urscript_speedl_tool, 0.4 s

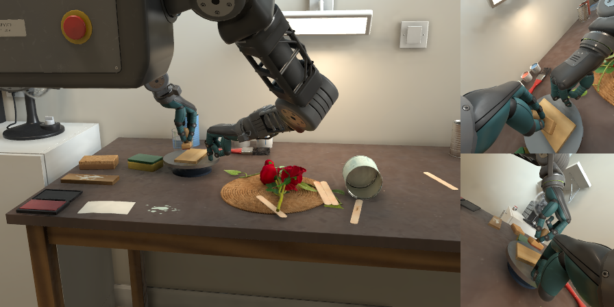R -67 447 1433, -37 89 27, -72 -45 52, 0, tips 21 44 80, 18 42 122, 6 43 75, -10 40 66. L -139 390 1454, 0 100 -1, -58 0 -81, 0, tips 15 -37 124, 24 -51 125, 5 -51 125, -10 -43 56. Base. Camera 502, -1 29 96, 100 2 0

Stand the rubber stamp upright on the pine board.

speedl(in_tool([0.000, 0.000, 0.000, 0.00, 0.00, 0.00]), a=5) # right
rq_move(255) # right
set_thumb([0.000, 0.000, 0.000]) # right
set_index([0.000, 0.000, 0.000]) # right
set_middle([0.000, 0.000, 0.000]) # right
set_ring([0.000, 0.000, 0.000]) # right
speedl(in_tool([0.011, -0.028, 0.039, 0.00, 0.00, 0.00]), a=5) # left
rq_move(255) # left
set_thumb([-0.002, 0.007, 0.004]) # left
set_index([0.000, -0.003, 0.002]) # left
set_middle([0.001, -0.002, 0.003]) # left
set_ring([0.000, 0.000, 0.000]) # left
set_base([0.000, 0.000, 0.000])
